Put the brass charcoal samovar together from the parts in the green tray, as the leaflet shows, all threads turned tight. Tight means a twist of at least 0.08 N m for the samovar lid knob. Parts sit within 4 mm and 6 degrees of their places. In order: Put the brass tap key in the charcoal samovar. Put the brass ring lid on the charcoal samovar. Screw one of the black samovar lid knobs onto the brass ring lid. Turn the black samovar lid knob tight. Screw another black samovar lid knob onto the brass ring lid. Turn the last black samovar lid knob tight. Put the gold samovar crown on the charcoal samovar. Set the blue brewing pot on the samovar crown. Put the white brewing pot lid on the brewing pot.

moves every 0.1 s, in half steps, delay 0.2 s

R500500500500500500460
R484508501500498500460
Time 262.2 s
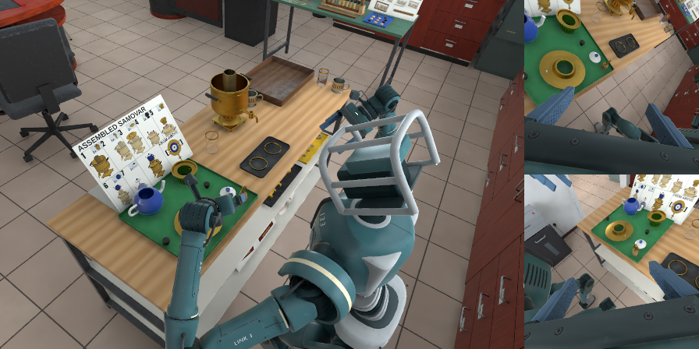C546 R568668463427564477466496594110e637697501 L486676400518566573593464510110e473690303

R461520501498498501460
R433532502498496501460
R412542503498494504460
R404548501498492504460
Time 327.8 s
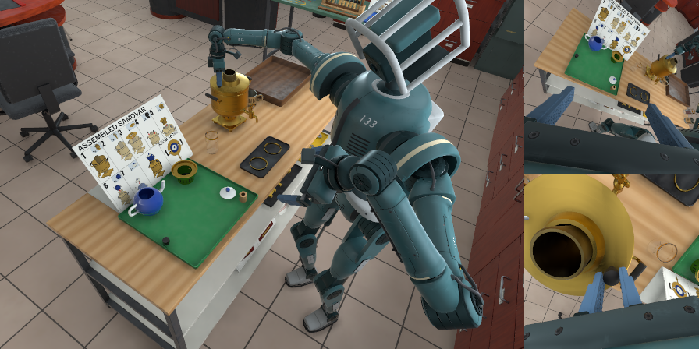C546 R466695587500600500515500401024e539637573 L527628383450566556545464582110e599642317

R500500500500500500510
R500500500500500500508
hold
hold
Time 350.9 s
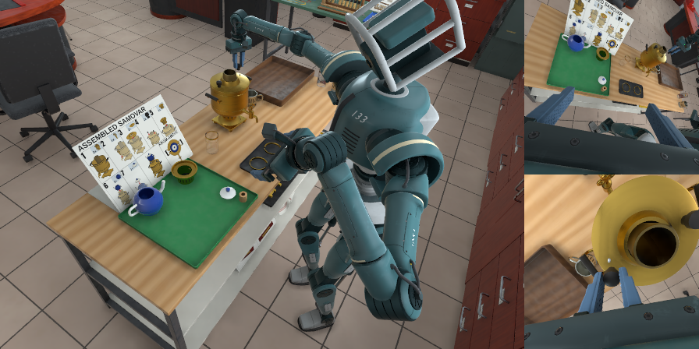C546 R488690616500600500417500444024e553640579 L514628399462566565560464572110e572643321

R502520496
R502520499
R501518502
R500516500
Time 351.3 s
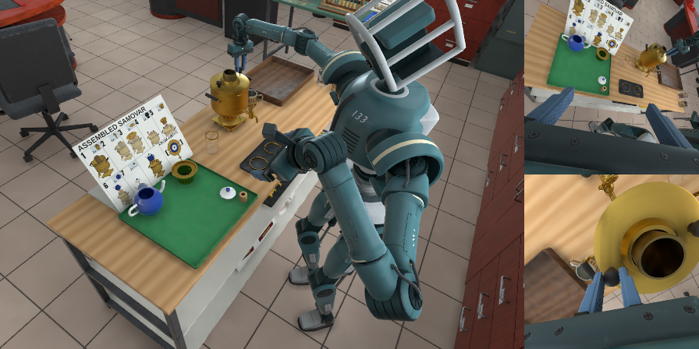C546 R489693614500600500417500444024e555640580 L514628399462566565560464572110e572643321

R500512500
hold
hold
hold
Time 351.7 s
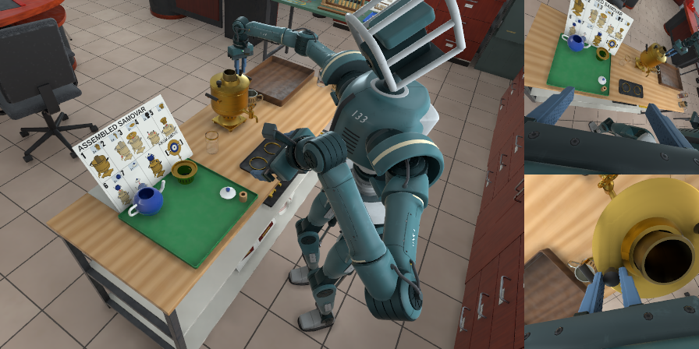C546 R489695614500600500417500444024e555641580 L514628399462566565560464571110e572642321

R499506498500544500500
R499506498500586500500
R499506498500604500500
R498506501502606499500
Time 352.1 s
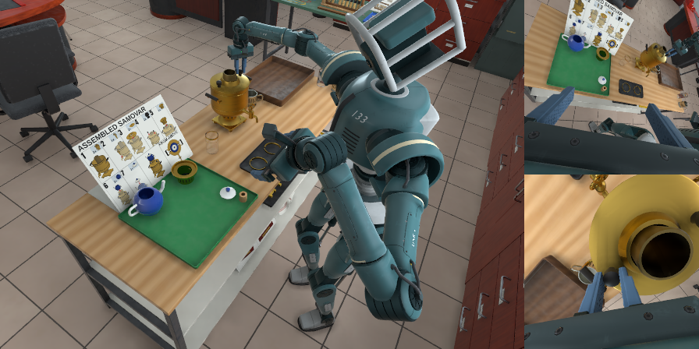C546 R489695614500600500404500471024e555641580 L514628399462566565560464571110e572643321

R498506501502608499500
R498504501502608499500
R498504501502608499500
R498504501502608499500
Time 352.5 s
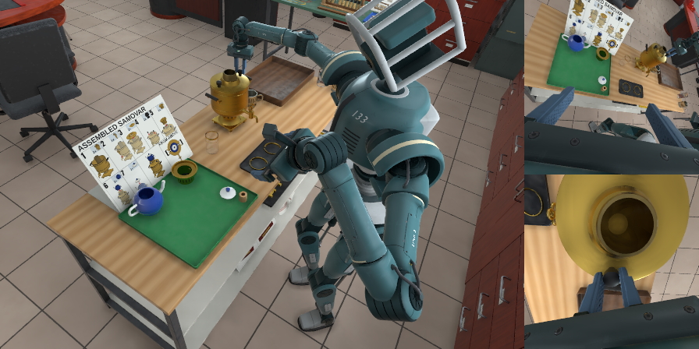C546 R489695614500600500407500538024e555641580 L514628398462566565560464571110e572643321

R498504501500606500500
R498504501502606499500
R498504501502608499500
R498504501503608501500
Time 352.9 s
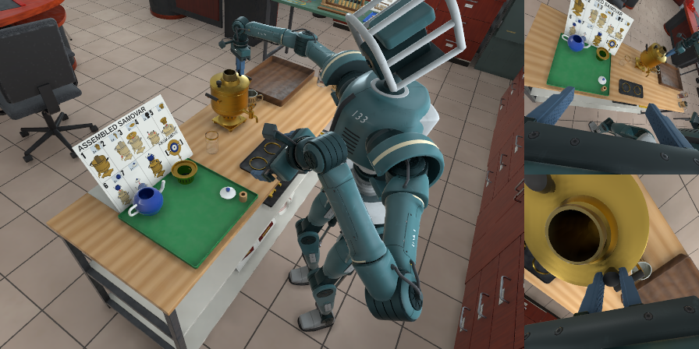C546 R489695614500600500460500592024e555641579 L514628398462566565560464572110e572643321

R498504501503608501500
R499504503502608499500
R499504503502608499500
R501504502502606499500
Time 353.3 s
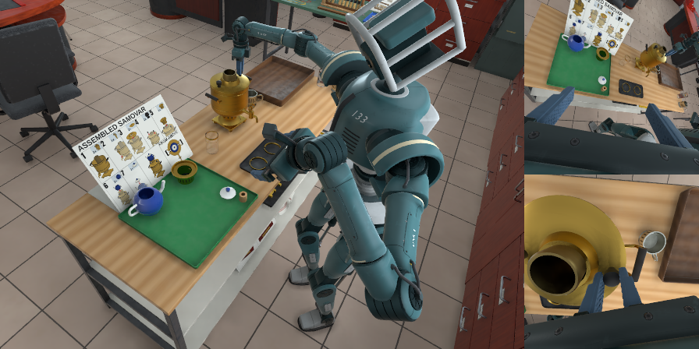C546 R489696615500600500537500593024e555641579 L514628399462566565560464571110e572643321

R501504502502606499500
R501504502502608499500
R501504502502608499500
R501504502502608499500
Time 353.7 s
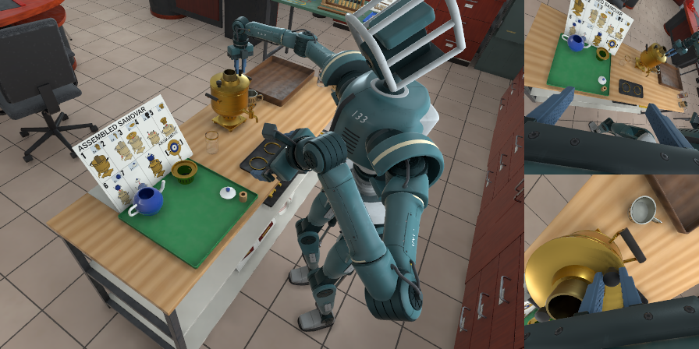C546 R489696615500600499591500541024e555642579 L514628399462566565560464572110e572643321

R503504501502608499500
R503504501502608499500
R502504499501606497500
R502504499501606497500
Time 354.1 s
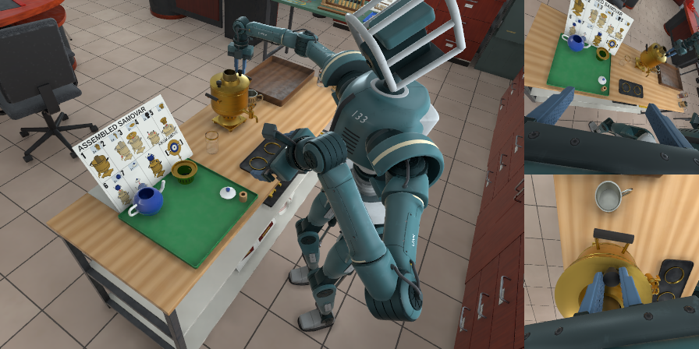C546 R489696615499600500590501456024e556642580 L514628399462566565560464572110e572643321

R502504499501606497500
R502504499501608497500
R502504499501608497500
R502504499502600499500
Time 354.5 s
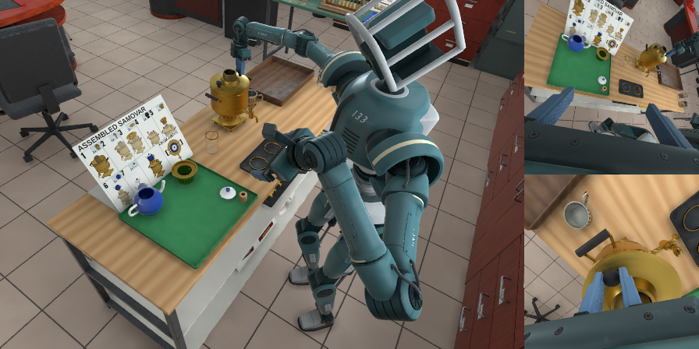C546 R489696615500600500533500406024e555642580 L514628399462566565560464572110e572643321

R500504500500564500500
hold
hold
hold
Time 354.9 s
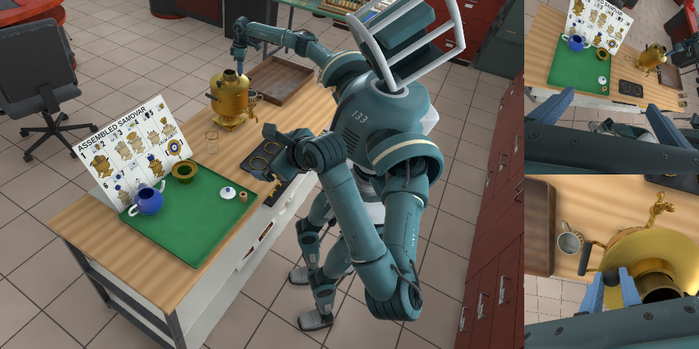C546 R489696615500600500486500401024e555642580 L514628399462566565560464572110e572643321

R500504500499500498510
R500504500500500500508
R500504500500500500500
hold
R500496500500492500500
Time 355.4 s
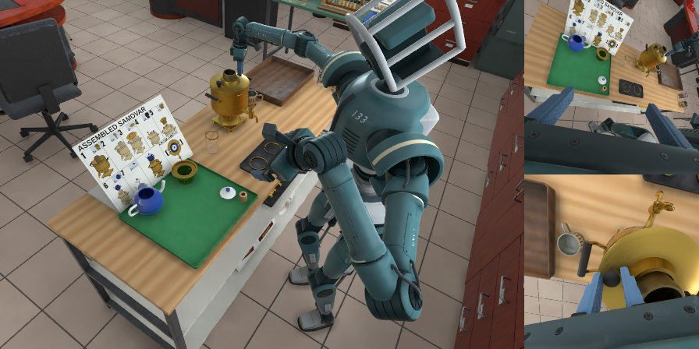C546 R489696614500600500486500401032e555642580 L514628399462566565560464572110e572643321

R500490500500478500500
R498488501500452500500
R498492501500420500500
R500498500500400500500
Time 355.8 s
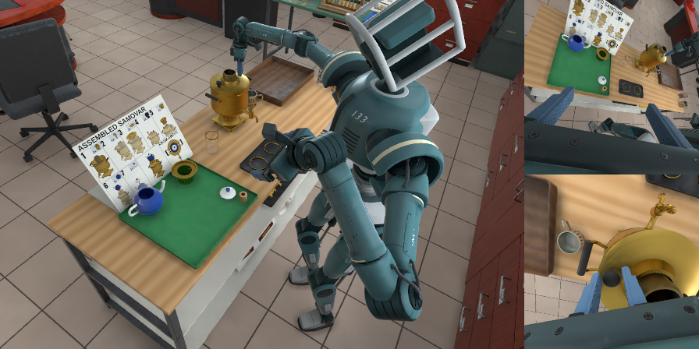C546 R489695615500600500498500400032e555642580 L514628399462566565560464572110e572642321

R500502500499394498500
R500502500499394498500
R499500498498394501500
R500500500498392501500
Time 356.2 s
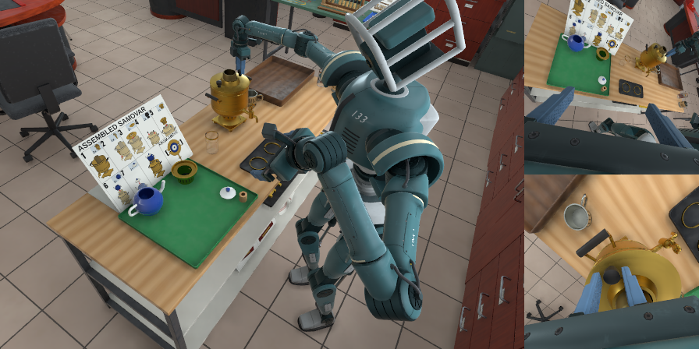C546 R489694615500600500556500417032e555642579 L514628399462566565560464572110e572643321

R501500502498392501500
R500500500500394500500
R499500498500394500500
R500500500500392500500
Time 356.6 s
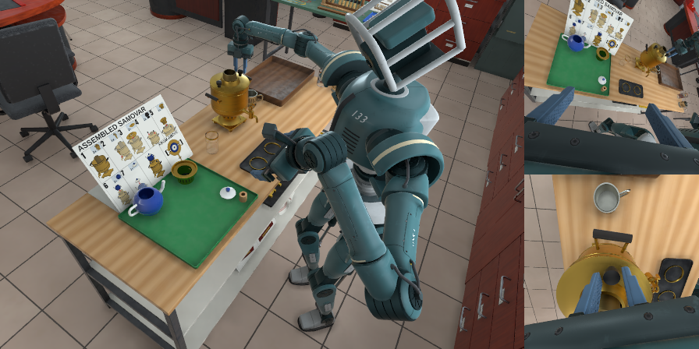C546 R489695615500600500600500491032e555642580 L514628399462566565560464572110e572643321

R500500500498392501500
R500500500498394501500
R500500500499394498500
R500500500500394500500
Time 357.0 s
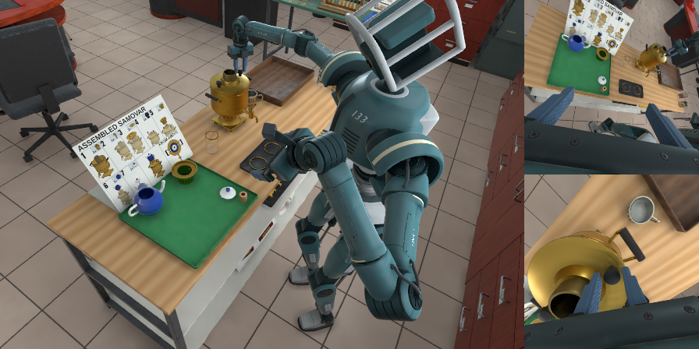C546 R489695614500600500577500564032e555642580 L514628399462566565560464572110e572643321

R500500500498394501500
R501500502498392501500
R500500500499392498500
R500500500500394500500
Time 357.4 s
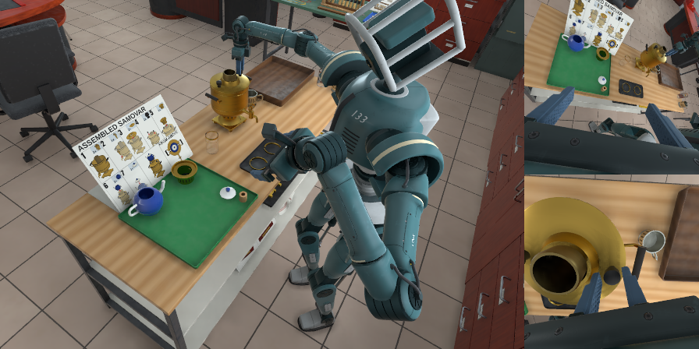C546 R489694615500600500520500598032e555641580 L514628399462566565560464572110e572643321

R500500500498394501500
R500500500498392501500
R500502500499392498500
R500504500500394500500
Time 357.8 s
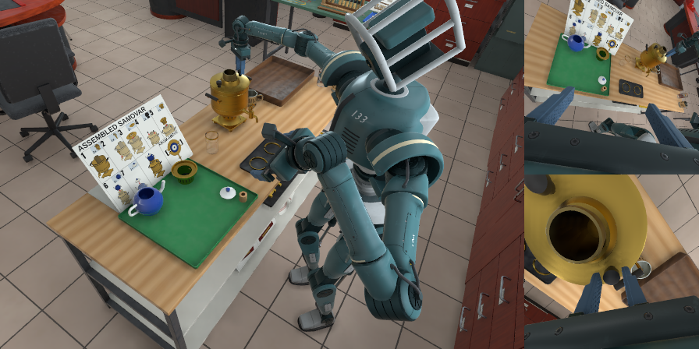C546 R489694615500600500445500583032e555641580 L514628399462566565560464572110e572643321

R500504500498394501500
R500504500498394501500
R500504500500392500500
R500504500500416500500
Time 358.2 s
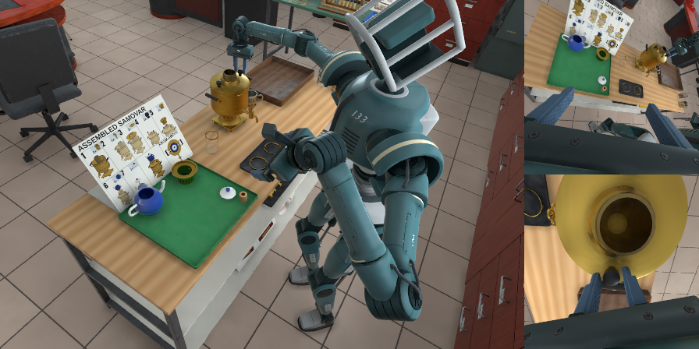C546 R489695615500600500402500520032e555641580 L514628399462566565560464572110e572643321

R500502500499458498500
hold
hold
hold
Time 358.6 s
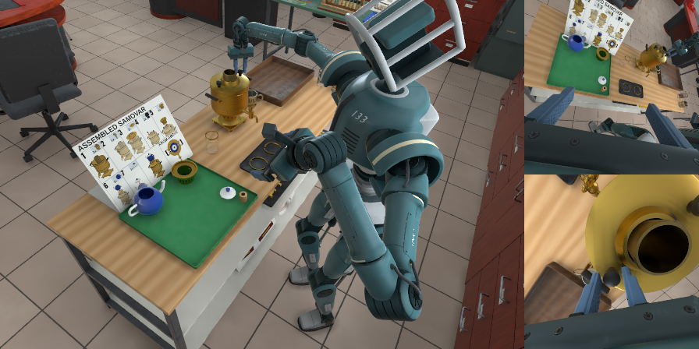C546 R489696615500600500407500463032e555642579 L514628399462566565560464572110e572643321

R500498500500500500481
hold
hold
hold
hold
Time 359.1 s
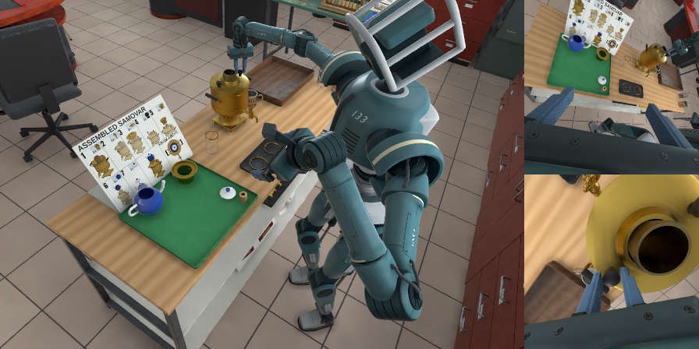C546 R489696615500600500407500463024e555642579 L514628399462566565560464572110e572643321

hold
R500502500500524500500e503492501
R500502500501568502500
R500502500503598501500
R500502500502608499500
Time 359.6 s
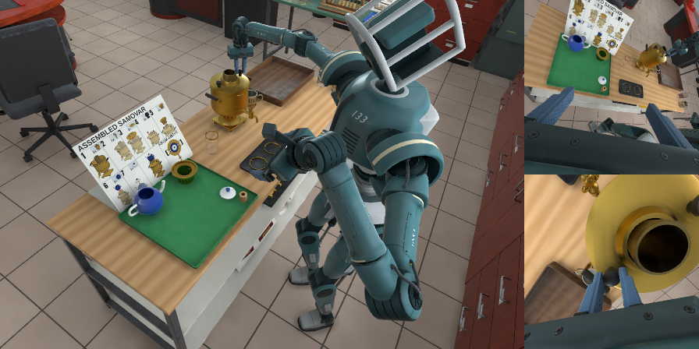C546 R489696615500600500403500475024e555641580 L514628399462566565560464571110e572642321

R500502500500610500500
R500500500500610500500
R500500500502610499500
R500500500502610499500
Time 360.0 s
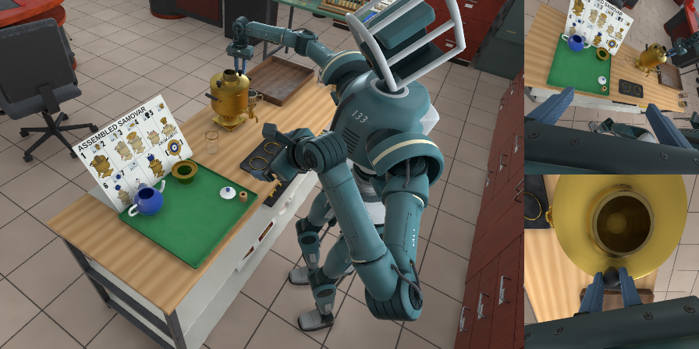C546 R489696615500600500409500542024e555641580 L514628399462566565560464572110e572642321

R500500500502610499500
R500500500502610499500
R498500501503610501500
R498500501503610501500
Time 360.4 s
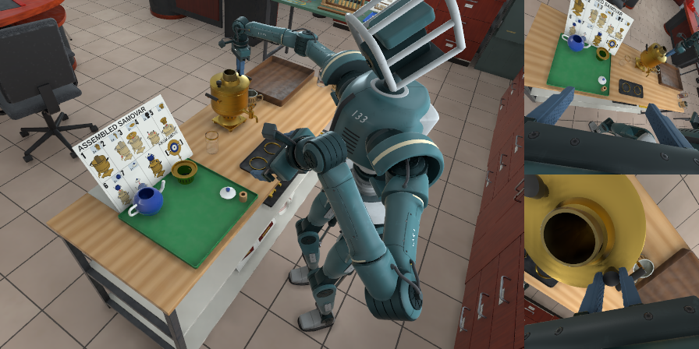C546 R489696615500600500478500597024e555641580 L514628399462566565560464572110e572642321

R500500500503610501500
R500500500502610499500
R500500500502610499500
R500500500502610499500
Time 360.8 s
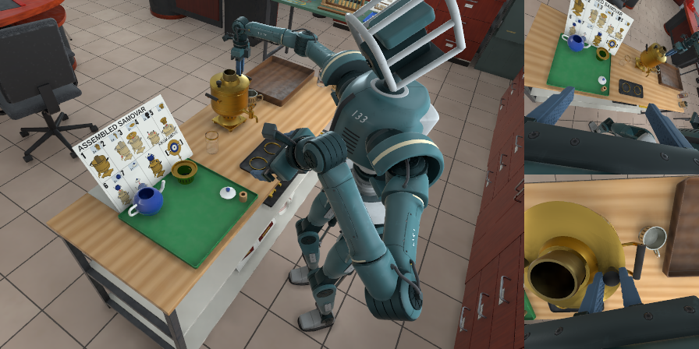C546 R489696614500600500555500584024e555641580 L514628399462566565560464572110e572642321

R500500500502610499500
R500500500502610499500
R500500500502610499500
R500500500502610499500
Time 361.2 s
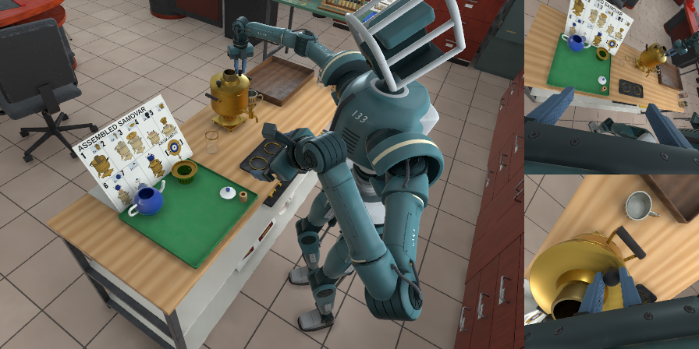C546 R489696615500600500596500528024e555641580 L514628399462566565560464572110e572642321

R500500500502610499500
R500500500502610499500
R500500500502610499500
R502500499502610499500
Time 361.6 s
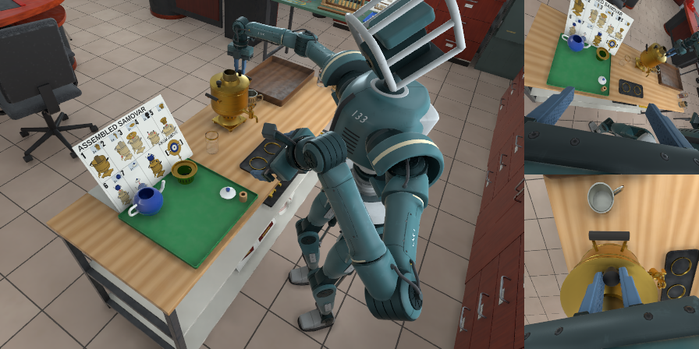C546 R489696615500600500581500442024e555642580 L514628399462566565560464572110e572642321

R502500499500610500500
R501500502500610500500
R501500502500586500500
R500500500500542500500
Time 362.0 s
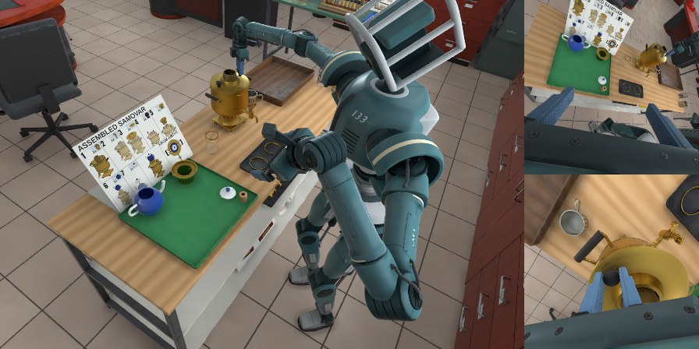C546 R489696614500600500515500401024e555642579 L514628399462566565560464572110e572642321

hold
hold
R500500500500500500510
R500500500500500500508
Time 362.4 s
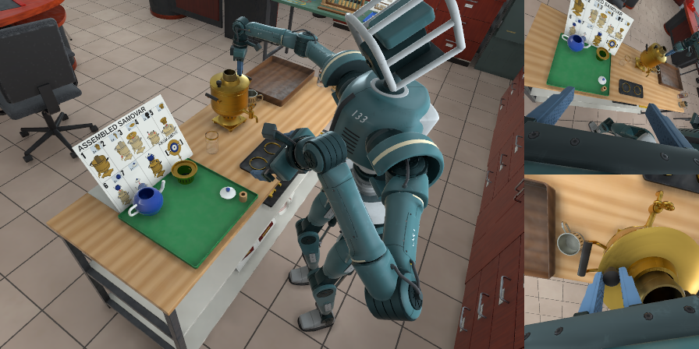C546 R489696615500600500486500401024e555642579 L514628399462566565560464572110e572642321

hold
hold
R500500500500498500500
R500496500500484500500
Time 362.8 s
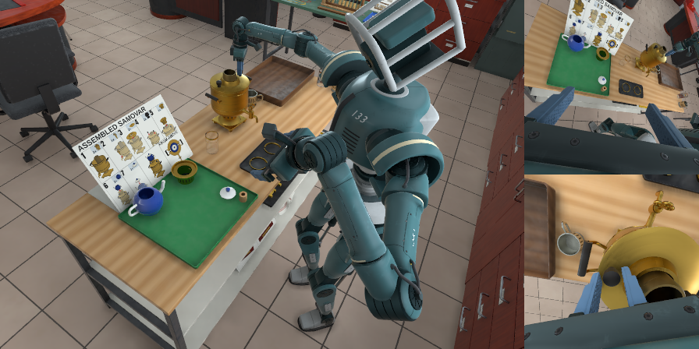C546 R489696615500600500486500401032e555642580 L514628399462566565560464572110e572642321

R498492501500466500500
R498492501500436500500
R500496500500410500500
R500500500500396500500
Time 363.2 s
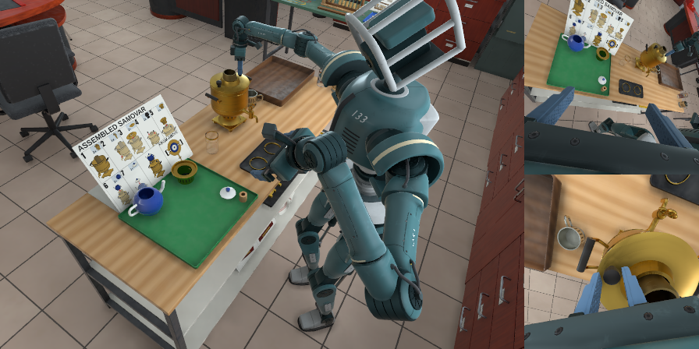C546 R489695615500600500504500400032e555642579 L514628399462566565560464572110e572642321

R500500500500392500500
R500500500498392501500
R500500500498394501500
R500500500500394500500
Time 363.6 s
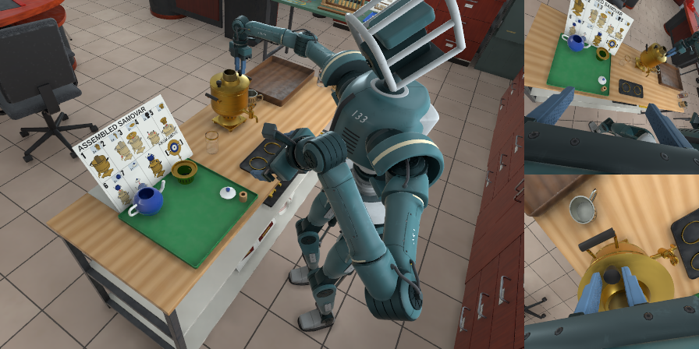C546 R489694615500600500578500437032e555642580 L514628399462566565560464572110e572642321

R500500500500394500500
R500500500500394500500
R500500500499392498500
R500500500499392498500
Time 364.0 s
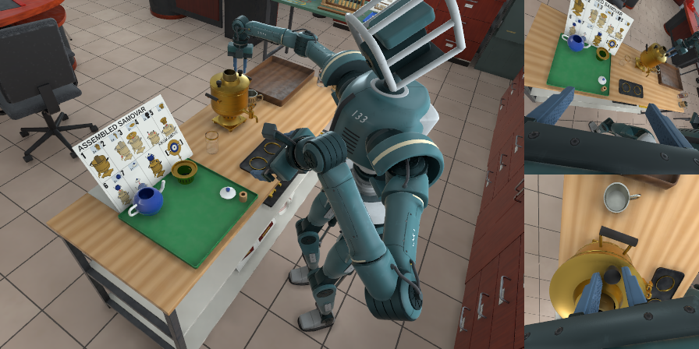C546 R489695615500600500600500500032e555642580 L514628399462566565560464572110e572642321

R500500500498394501500
R500500500498394501500
R500500500500394500500
R500500500500392500500
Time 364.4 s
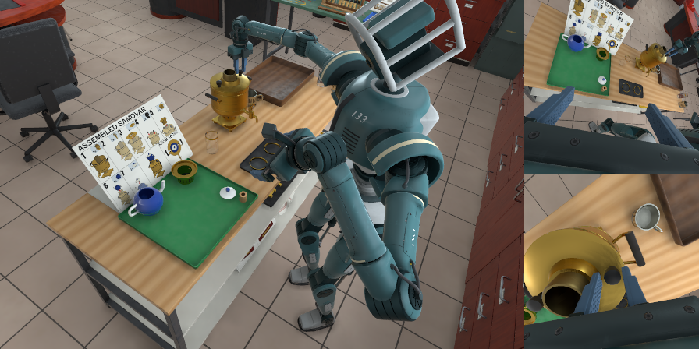C546 R489694615500600500563500577032e555641579 L514628399462566565560464572110e572642321

R500500500498392501500
R500500500497394499500
R500500500500394500500
R500500500500394500500
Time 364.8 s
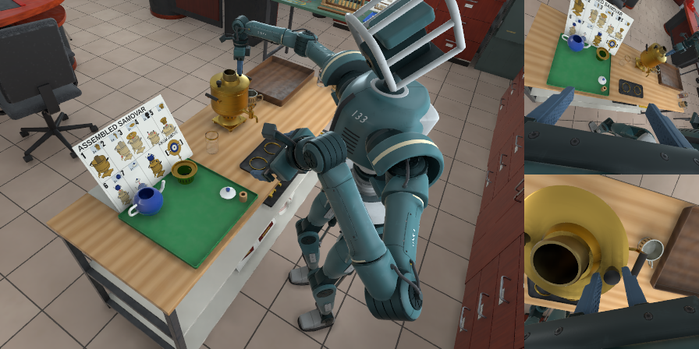C546 R489694615500600500500500600032e555641580 L514628399462566565560464572110e572642321

R501500502498392501500
R500502500497392499500
R500504500499394498500
R499504498500394500500
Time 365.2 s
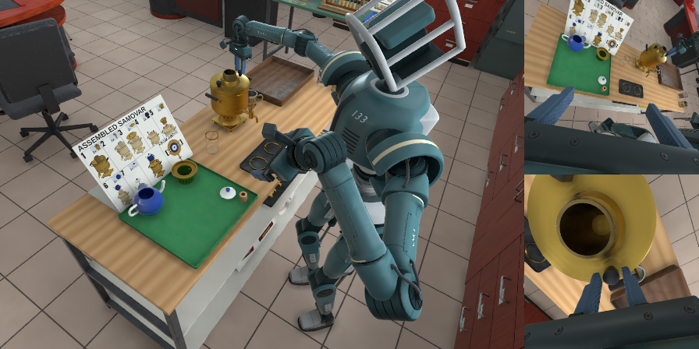C546 R489694615500600500429500571032e555641580 L514628399462566565560464572110e572642321

R500504500498394501500
R500504500498392501500
R500504500500400500500
R500502500500436500500
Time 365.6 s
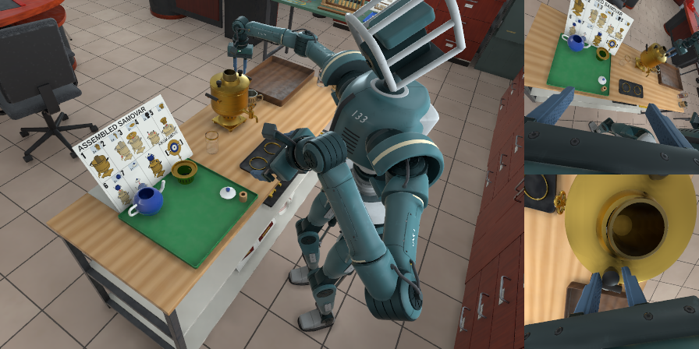C546 R489695615500600500400500501032e555641580 L514628399462566565560464572110e572642321

hold
hold
hold
R500500500500500500481
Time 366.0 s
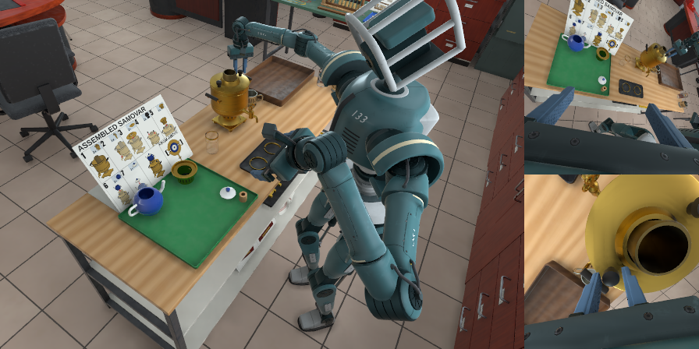C546 R489696615500600500407500463032e555641580 L514628399462566565560464572110e572642321

hold
hold
hold
R500500500500524500500
R500500500500568500500
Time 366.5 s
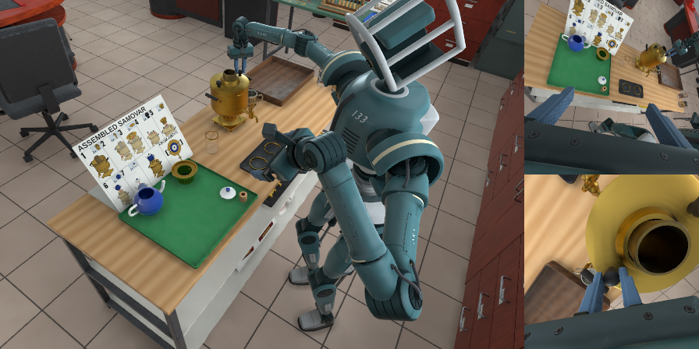C546 R489696615500600500407500463024e555641580 L514628399462566565560464572110e572642321

R500500500502598499500
R500500500502608499500
R500500500502610499500
R500500500500610500500e498496501
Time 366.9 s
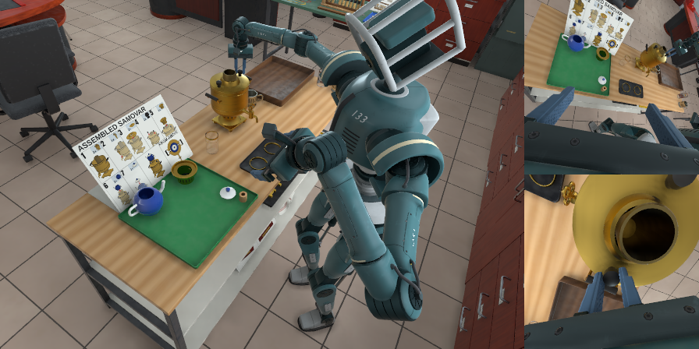C546 R489696615500600500400500504024e555642579 L514628399462566565560464572110e572642321

R500500500500610500500
R500500500502610499500
R500500500502610499500
R500500500502610499500
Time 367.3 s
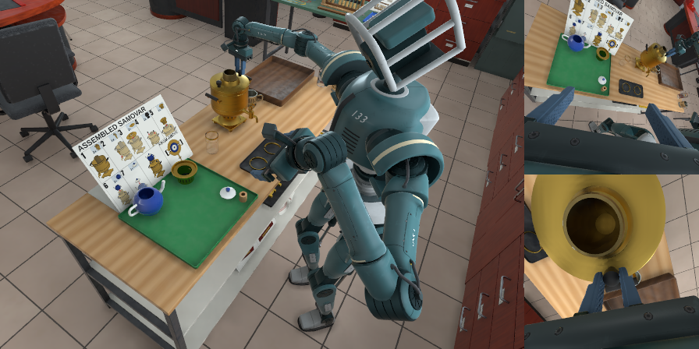C546 R489696615500600500433500575024e555641580 L514628399462566565560464572110e572643321

R500500500502610499500
R500500500502610499500
R500500500503610501500
R500500500503610501500
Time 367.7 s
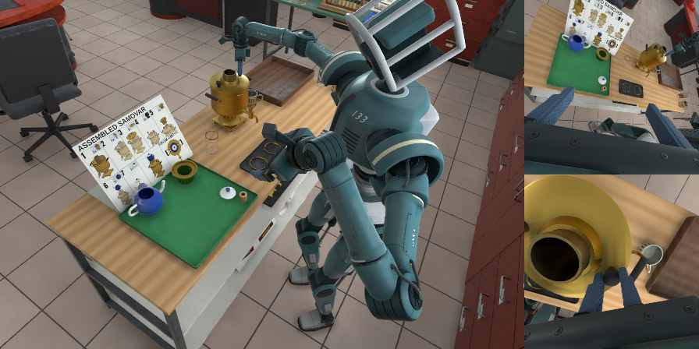C546 R489696615500600500508500600024e555642579 L514628399462566565560464572110e572642321

R500500500502608499500
R500500500502610499500
R500500500502610499500
R500500500502610499500
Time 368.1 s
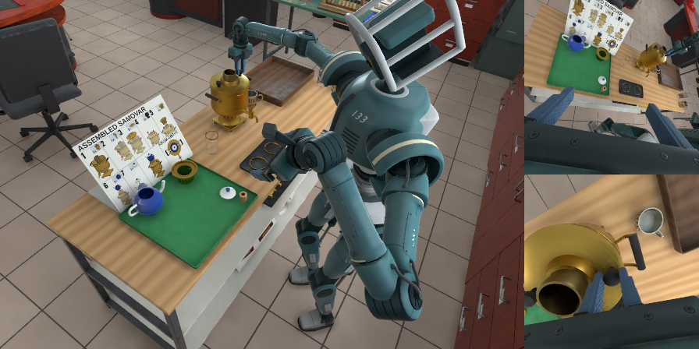C546 R489696615500600500583501556024e555642580 L514628399462566565560464572110e572643321

R500500500502610499500
R500500500502610499500
R500500500502610499500
R500500500502610499500
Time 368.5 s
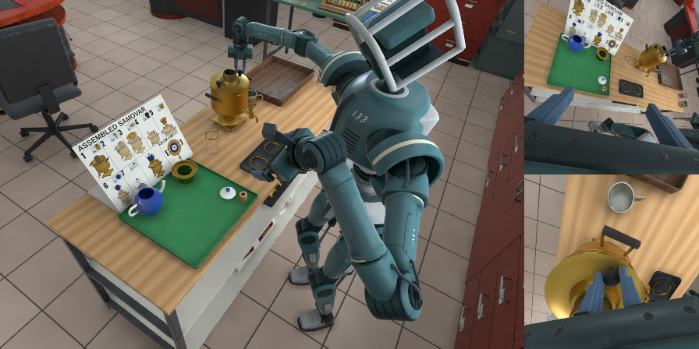C546 R489696615499600500599501488024e555642580 L514628399462566565560464572110e572643321

R500500500502610499500
R500500500500610500500
R500500500500610500500
R500500500500610500500
